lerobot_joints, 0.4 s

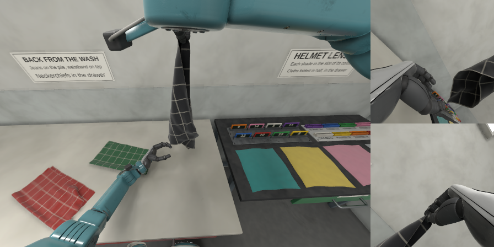R joints 120 12 -78 112 39 -106 80, 466 8 1454, 70 -8 -71, 71 10 70, 0, tips 14 42 125, 21 50 126, 2 46 124. L joints 19 10 -14 51 136 -56 -31, 497 84 972, 2 -98 21, -100 -2 0, 44, tips 15 -17 124, 21 -76 125, 4 -76 125. Torso joints 438. Base. Head 0 42. Camera 115 0 1501, 74 0 -67, 0 -100 0
{"right_j1.pos": 119.8, "right_j2.pos": 11.9, "right_j3.pos": -77.8, "right_j4.pos": 112.3, "right_j5.pos": 38.7, "right_j6.pos": -105.6, "right_j7.pos": 79.5, "right_grip.pos": 0, "right_thumb_x.pos": 14.0, "right_thumb_y.pos": 42.2, "right_thumb_z.pos": 124.8, "right_index_x.pos": 21.4, "right_index_y.pos": 50.4, "right_index_z.pos": 125.7, "right_middle_x.pos": 2.5, "right_middle_y.pos": 46.4, "right_middle_z.pos": 124.4, "left_j1.pos": 19.0, "left_j2.pos": 9.5, "left_j3.pos": -14.2, "left_j4.pos": 50.6, "left_j5.pos": 136.0, "left_j6.pos": -56.3, "left_j7.pos": -31.2, "left_grip.pos": 46, "left_thumb_x.pos": 14.9, "left_thumb_y.pos": -17.3, "left_thumb_z.pos": 124.4, "left_index_x.pos": 21.0, "left_index_y.pos": -76.5, "left_index_z.pos": 125.2, "left_middle_x.pos": 4.2, "left_middle_y.pos": -76.2, "left_middle_z.pos": 125.3, "t1.pos": 437.9, "forward.pos": 0.0, "left.pos": 0.0, "turn_left.pos": 0.0, "pan.pos": 0.0, "tilt.pos": 42.1}

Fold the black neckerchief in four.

{"right_j1.pos": 119.8, "right_j2.pos": 11.9, "right_j3.pos": -77.8, "right_j4.pos": 112.3, "right_j5.pos": 38.7, "right_j6.pos": -105.6, "right_j7.pos": 79.6, "right_grip.pos": 0, "right_thumb_x.pos": 18.9, "right_thumb_y.pos": 73.7, "right_thumb_z.pos": 109.4, "right_index_x.pos": 18.4, "right_index_y.pos": 29.2, "right_index_z.pos": 115.5, "right_middle_x.pos": 4.8, "right_middle_y.pos": 39.1, "right_middle_z.pos": 120.4, "left_j1.pos": 19.1, "left_j2.pos": 9.5, "left_j3.pos": -14.2, "left_j4.pos": 50.6, "left_j5.pos": 136.0, "left_j6.pos": -56.3, "left_j7.pos": -31.2, "left_grip.pos": 46, "left_thumb_x.pos": 15.0, "left_thumb_y.pos": -17.0, "left_thumb_z.pos": 124.4, "left_index_x.pos": 20.9, "left_index_y.pos": -76.5, "left_index_z.pos": 125.2, "left_middle_x.pos": 4.2, "left_middle_y.pos": -75.9, "left_middle_z.pos": 125.2, "t1.pos": 437.9, "forward.pos": 0.0, "left.pos": 0.0, "turn_left.pos": 0.0, "pan.pos": 0.0, "tilt.pos": 42.3}
